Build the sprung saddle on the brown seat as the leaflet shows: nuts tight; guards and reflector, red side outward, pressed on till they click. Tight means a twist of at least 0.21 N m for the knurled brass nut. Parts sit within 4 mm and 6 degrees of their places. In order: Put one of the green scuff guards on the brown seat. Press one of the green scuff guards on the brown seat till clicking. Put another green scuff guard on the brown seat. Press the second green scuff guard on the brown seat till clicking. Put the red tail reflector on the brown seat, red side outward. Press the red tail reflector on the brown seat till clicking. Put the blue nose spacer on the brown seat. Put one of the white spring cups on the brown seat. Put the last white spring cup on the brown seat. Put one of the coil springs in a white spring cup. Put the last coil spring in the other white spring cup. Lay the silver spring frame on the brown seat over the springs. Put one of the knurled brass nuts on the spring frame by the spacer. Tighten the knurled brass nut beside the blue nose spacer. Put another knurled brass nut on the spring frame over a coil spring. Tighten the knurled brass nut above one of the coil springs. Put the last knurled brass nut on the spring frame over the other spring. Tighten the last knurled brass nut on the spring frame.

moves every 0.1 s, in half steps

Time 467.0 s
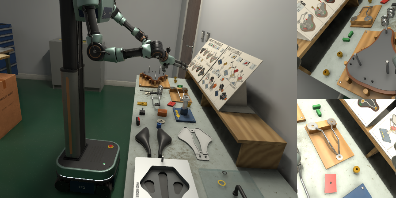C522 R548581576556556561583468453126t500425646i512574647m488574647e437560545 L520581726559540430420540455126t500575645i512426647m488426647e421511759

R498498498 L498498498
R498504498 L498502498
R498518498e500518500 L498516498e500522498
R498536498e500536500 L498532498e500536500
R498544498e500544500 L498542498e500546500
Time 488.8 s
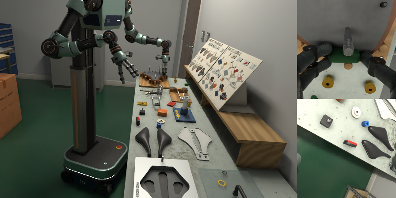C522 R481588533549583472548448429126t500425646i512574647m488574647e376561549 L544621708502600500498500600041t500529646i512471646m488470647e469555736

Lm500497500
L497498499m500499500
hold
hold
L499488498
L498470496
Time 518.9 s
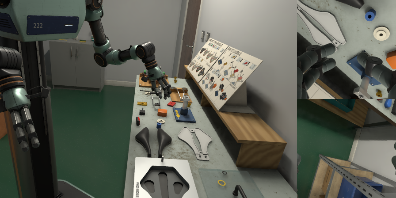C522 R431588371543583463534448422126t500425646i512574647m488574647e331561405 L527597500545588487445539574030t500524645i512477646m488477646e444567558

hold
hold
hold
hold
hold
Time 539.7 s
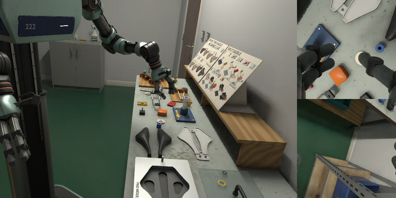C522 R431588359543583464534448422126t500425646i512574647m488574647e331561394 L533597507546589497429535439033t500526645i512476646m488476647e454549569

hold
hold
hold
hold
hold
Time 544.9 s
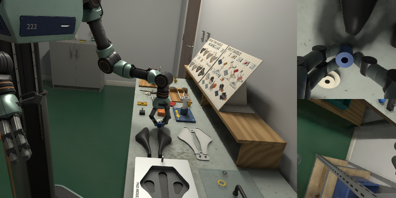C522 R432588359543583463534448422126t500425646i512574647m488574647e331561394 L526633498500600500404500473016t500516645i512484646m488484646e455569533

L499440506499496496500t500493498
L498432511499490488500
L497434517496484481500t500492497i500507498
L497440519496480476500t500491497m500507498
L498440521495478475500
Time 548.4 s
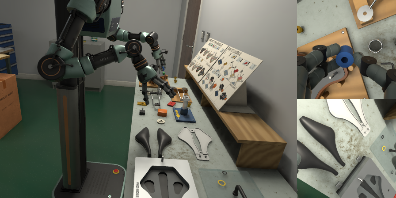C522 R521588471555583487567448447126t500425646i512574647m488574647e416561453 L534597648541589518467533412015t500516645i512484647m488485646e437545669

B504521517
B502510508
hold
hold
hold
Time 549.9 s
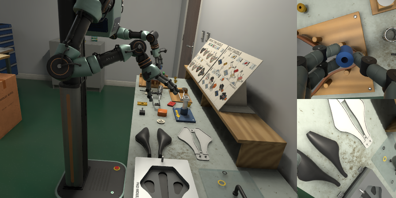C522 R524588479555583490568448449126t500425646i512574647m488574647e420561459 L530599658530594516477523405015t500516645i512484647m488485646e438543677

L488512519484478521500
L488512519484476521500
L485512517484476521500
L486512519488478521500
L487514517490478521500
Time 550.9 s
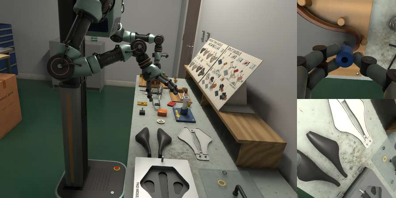C522 R524588479555583490568448449126t500425646i512574647m488574647e420561459 L525608665500600502502502400015t500516645i512484647m488485646e446548673

hold
hold
L498506500
L496514500500500502500
L496516500
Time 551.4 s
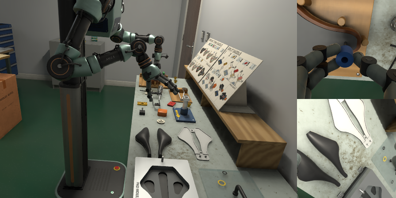C522 R524588479555583490568448449126t500425646i512574647m488574647e420561459 L525610665500600502502502400015t500516645i512484647m488485646e446549672

L498516500
L498520500
L498526500
L498530498
L500528498
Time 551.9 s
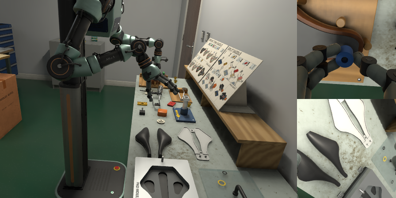C522 R524588479555583490568448449126t500425646i512574647m488574647e420561459 L525617665499600502502502400015t500516645i512484647m488485646e446553668

L498524498
L498516500
L498508498
hold
hold
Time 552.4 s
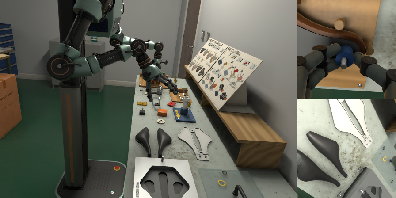C522 R524588479555583490568448449126t500425646i512574647m488574647e420561459 L525621665499600502502502400015t500516645i512484647m488485646e446555666

L498498500
Lt500494498i500506497m500505498
Lt500498499i500502499m500502499
Lt500501500i500499500m500499500
Lt500502500i500498500m500498500
Lt500503500i500497500m500497500
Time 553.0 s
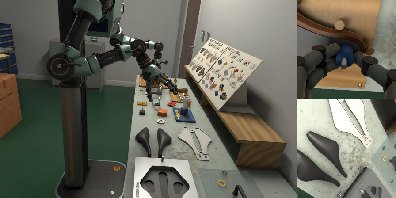C522 R524588479555583490568448449126t500425646i512574647m488574647e420561459 L525621665499600502502502400019t500518645i512482647m488483647e446555666

Lt500504500i500496500m500496500
Lt500504500i500496500m500496500
Lm500497500
hold
Lm500499500
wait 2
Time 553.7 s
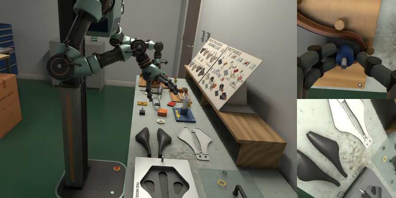C522 R524588479555583490568448449126t500425646i512574647m488574647e420561459 L525621665499600502502502400028t500523645i512478647m488478647e446555666

L498476498
L498452498500504500500
L495434492502520496500
L493432485503540494500
L490444475505556492500
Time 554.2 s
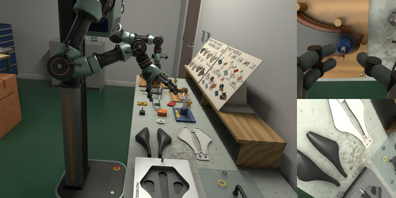C522 R524588479555583490568448449126t500425646i512574647m488574647e420561459 L525609664503600504487504401028t500523645i512478647m488478647e444548673

L489462471507564489500
L489470471509568489500
L489476471509568491500
L489480471511568493500
L489484471515568491500
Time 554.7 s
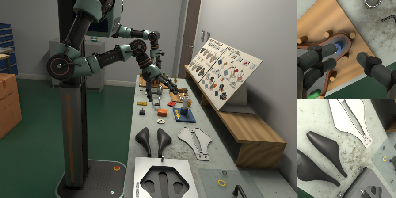C522 R524588479555583490568448449126t500425646i512574647m488574647e420561459 L522601656515599507433515427028t500523645i512478647m488478647e439540679

L490486473517566491500
L489488471517568492500
L489490471520568494500
L489494471522566494500
L489494471524564494500
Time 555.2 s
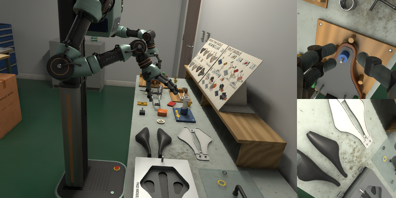C522 R524588479555583490568448449126t500425646i512574647m488574647e420561459 L520599649527595511406529483028t500523645i512478647m488478647e434540678

L489492471526566494500
L489492471528564496500
L490492473528562496500
L490494477524550496500
L495496484518536498500
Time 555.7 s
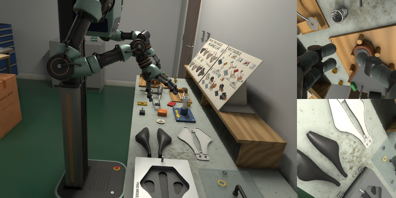C522 R524588479555583490568448449126t500425646i512574647m488574647e420561459 L518597642539591515414530542028t500523645i512478647m488478647e425548670

L497498492510520499500
hold
hold
hold
L498498498
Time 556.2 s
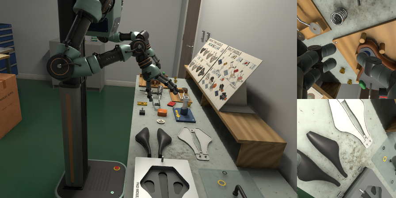C522 R524588479555583490568448449126t500425646i512574647m488574647e420561459 L518597641541590515419528551028t500523645i512478647m488478647e424549668

L498498498t500503501i500498501m500497501
Lt500515505i500485504m500485504
Lt500529505i500470504m500469504
Lt500541500i500456499m500456499
Lt500535496
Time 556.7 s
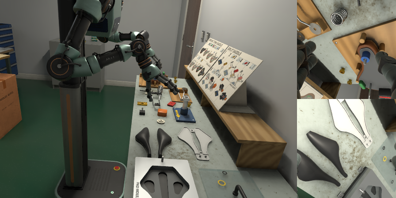C522 R524588479555583490568448449126t500425646i512574647m488574647e420561459 L518597641541590515418528551101t500559650i512441650m488441650e424549667

Li500477495m500478495
Lt500512496i500490497
hold
Lt500503499
Lm500499500
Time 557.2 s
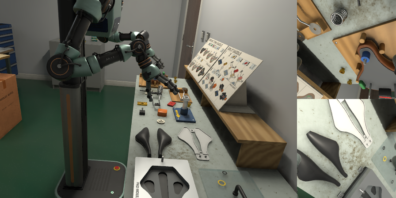C522 R524588479555583490568448449126t500425646i512574647m488574647e420561459 L518597641541590515418528551126t500576645i512427646m488427646e424549668

L498502496502508502500t500488500i500509500m500509500
L497506490509522507500t500487500i500512500m500513500
L494510482515540513500t500489500i500512500m500512500
L494514474517556517500t500492500i500511500m500511500
L491518471520564520500t500494500i500511500m500512500
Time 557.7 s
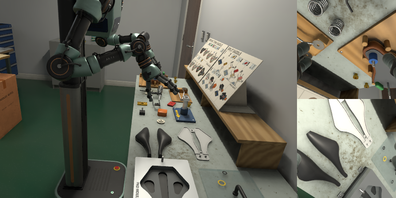C522 R524588479555583490568448449126t500425646i512574647m488574647e420561459 L517600637536592512438514577099t500559646i512443647m488443647e423556660

L491520471520568520500t500494500i500511500m500512500
L491522471520568520500t500494499i500511499m500511498
L493522470518570519500t500493500i500511495m500512493
L493522470516570519500t500492500i500512490m500513488
L494522472514570519500t500491499i500513486m500511487
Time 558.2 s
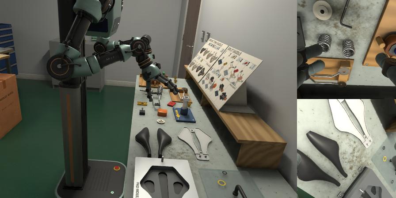C522 R524588479555583490568448449126t500425646i512574647m488574647e420561459 L515606629526596508496493600068t500549646i512463639m488465637e424567641

L491526471512572521500t500491495i500504493m500504493
L492526473510570521500t500491491i500503493m500502495
L492528473508570521500t500490488i500501497m500501498
L494528472506570520500t500496493
L494532472502570520500t500498495
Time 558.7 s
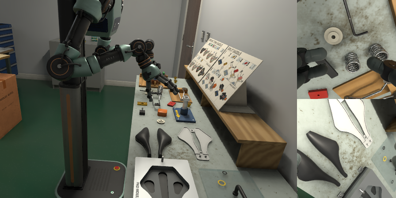C522 R524588479555583490568448449126t500425646i512574647m488574647e420561459 L513614621510599503559491581050t500536633i512468631m488468631e429572626

L494536472500570520500t500498497
L494538476499560516500t500497498
L495544484499544510500t500498502i500503499m500503499
L497536492498524504500t500501501i500501500m500500499
L498518496498510502500t500499498m500499500
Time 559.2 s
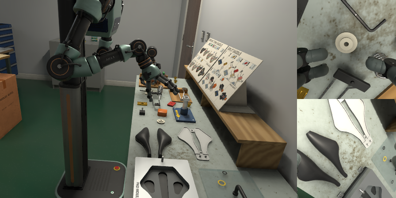C522 R524588479555583490568448449126t500425646i512574647m488574647e420561459 L512624616500600500586500551047t500534632i512469631m488470630e433574618

Lt500499497i500499500
hold
hold
L498522502
L498546504
L498562504502498498500
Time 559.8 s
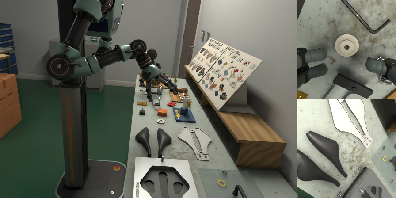C522 R524588479555583490568448449126t500425646i512574647m488574647e420561459 L512629616500600500586501551047t500532630i512469631m488468631e433574618

L500564502
L498554500
L498540500
L498522500
hold
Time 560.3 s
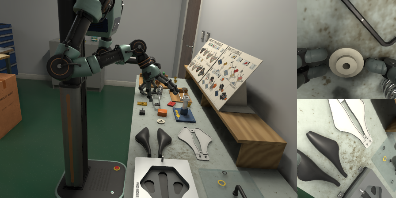C522 R524588479555583490568448449126t500425646i512574647m488574647e420561459 L512641617500600500586499552047t500532630i512469630m488469630e433574617

hold
Lt500497500i500504501m500504501
Lt500496500
Lt500496500i500505501m500505501
L500502502t500495500i500505500m500505500
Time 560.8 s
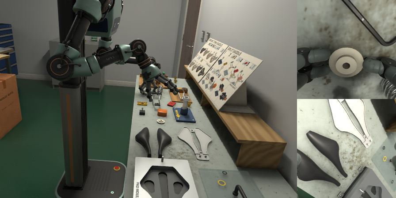C522 R524588479555583490568448449126t500425646i512574647m488574647e420561459 L512641616500600500586499552038t500528630i512473631m488473630e433574617

Lt500496500i500505500m500505500
Lt500501500i500501500m500501500
Lt500499499i500501500m500501500
Lt500497498i500502499m500502499
hold
Li500503500m500503500
Lt500497499i500503500m500503500
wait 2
L500494502
L500484502
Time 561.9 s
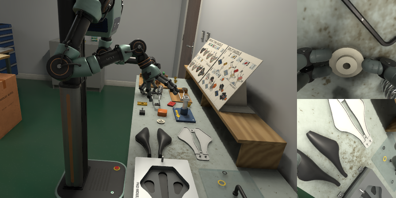C522 R524588479555583490568448449126t500425646i512574647m488574647e420561459 L512641617501600500586499552036t500528629i512474630m488474630e433574617

L498476502
L500468502
L513452511502500496500
L532438523503498492500
L552440540505496486500
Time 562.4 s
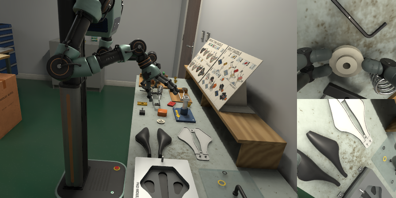C522 R524588479555583490568448449126t500425646i512574647m488574647e420561459 L516630619504600502585496552036t500528629i512474631m488474631e434574620

L567450553504496482500
L573454558506496481500
L575454558506496479500
L575454556506496479500
L575452556506496479500
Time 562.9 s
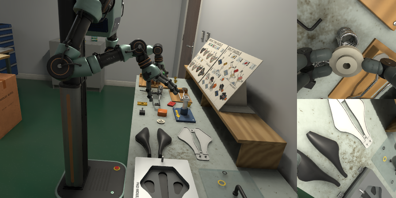C522 R524588479555583490568448449126t500425646i512574647m488574647e420561459 L535618634521598507581479555036t500528629i512474631m488474631e445572635

L575452556506496477500
L571452556506496477500
L569454558506496479500
L568454562506494479500
L554456574506490481500
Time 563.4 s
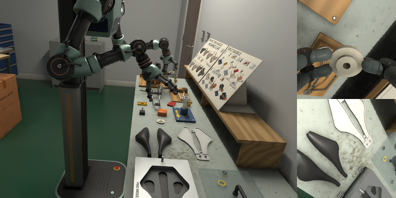C522 R524588479555583490568448449126t500425646i512574647m488574647e420561459 L556606650538591514573461556036t500528629i512474631m488474631e455567647

L535460585507488483500
L510468593505484488500
L486478600503482490500
L466488597503480494500
L454494594502478498500
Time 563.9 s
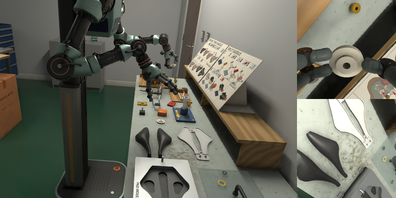C522 R524588479555583490568448449126t500425646i512574647m488574647e420561459 L557599675544586524559451564036t500528629i512474631m488474631e452554667

L447496591498478504500
L445498589495480508500
L447498583489480513500
L450498575484482519500
L459498560480486524500
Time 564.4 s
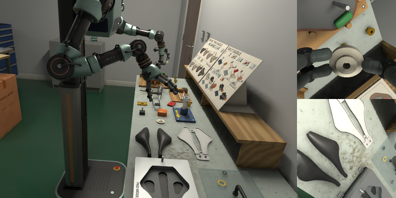C522 R524588479555583490568448449126t500425646i512574647m488574647e420561459 L544599698531592525550462578036t500528629i512474631m488474631e447533684

L470498543476490526500
L474498530476492526500
L478500524476492526500
L480510522478492526500
L483522515482494522500
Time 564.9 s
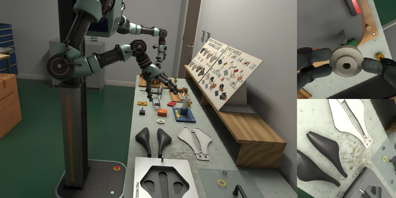C522 R524588479555583490568448449126t500425646i512574647m488574647e420561459 L537600707507600505549492587036t500528629i512474631m488474631e456535682

L489536507489498513500
L494540501497500506500
L496524498
L498506498
Lt500497500i500504499m500503499
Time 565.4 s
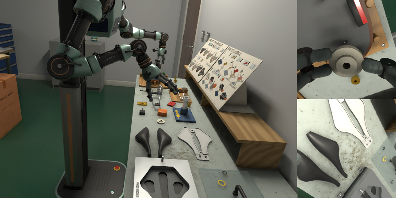C522 R524588479555583490568448449126t500425646i512574647m488574647e420561459 L535608708500600500548500588036t500528629i512474631m488474631e462540678

hold
hold
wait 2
L500496498
hold
hold
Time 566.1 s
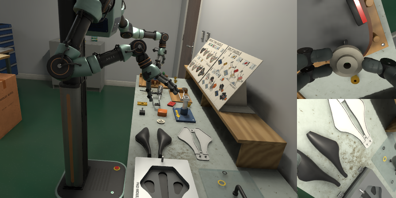C522 R524588479555583490568448449126t500425646i512574647m488574647e420561459 L535608708500600500548500588036t500528630i512475631m488475630e462540678

hold
L496504496502500498500
L494510495504500496500
L494514497
L496518498
L500528498
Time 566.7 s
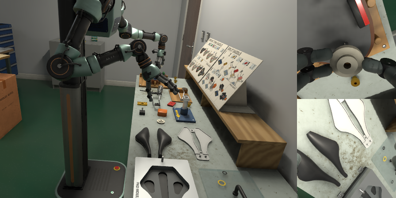C522 R524588479555583490568448449126t500425646i512574647m488574647e420561459 L535611707502600502548498588036t500528630i512475631m488475630e460541677

L500534498502500500500
L498538498
L496538498
L498538498
L498536498
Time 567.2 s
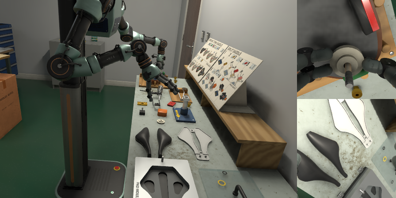C522 R524588479555583490568448449126t500425646i512574647m488574647e420561459 L535621707502600502548497588036t500528630i512475631m488475630e463546673

L498530498
L498522498
hold
hold
L498498498
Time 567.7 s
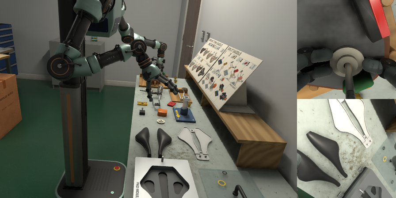C522 R524588479555583490568448449126t500425646i512574647m488574647e420561459 L535627707502600502548497588036t500528630i512475630m488475630e465548670

hold
Lt500497499i500502499m500502499
Lt500499500i500501500m500501500
Lt500501500i500499500m500499500
Lt500502500i500498500m500498500
Lt500503500i500496500m500496500
Lt500504500i500495500m500495500
hold
Li500496500m500497500
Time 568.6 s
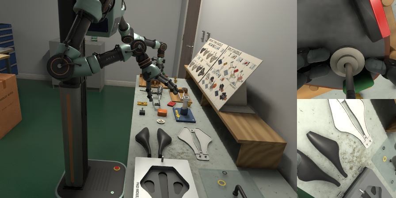C522 R524588479555583490568448449126t500425646i512574647m488574647e420561459 L535627707502600502548497588045t500533630i512471630m488470630e465548670

Lm500497500
hold
hold
L498478500i500499501
L498456500
L498432500m500500501
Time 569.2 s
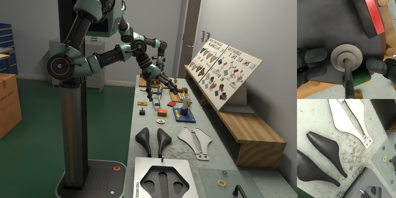C522 R524588479555583490568448449126t500425646i512574647m488574647e420561459 L535622707502600503548497588049t500534630i512468631m488468630e464546672

L498420496t500499499m500501500
L501416488504502496500m500501500
L502422474507504489500
L504440453512506481500
L505460437516508477500
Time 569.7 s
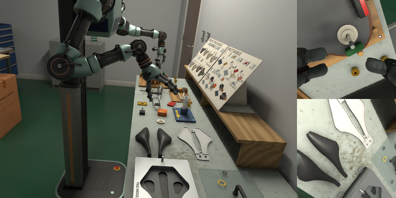C522 R524588479555583490568448449126t500425646i512574647m488574647e420561459 L536603702510599509549487586048t500533629i512468631m488468630e452535682

L506474431518510474500
L508480431518510474500
L508484429518510474500
L508486433518510476500
L506488447516508481500
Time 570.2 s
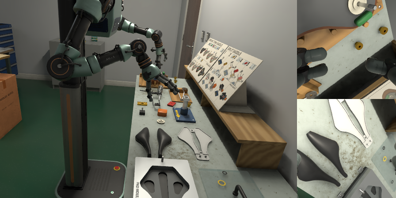C522 R524588479555583490568448449126t500425646i512574647m488574647e420561459 L539598685533591524551461577048t500533629i512468631m488468630e443529686

L503490462513504485500
L500494480
hold
L500498500
hold
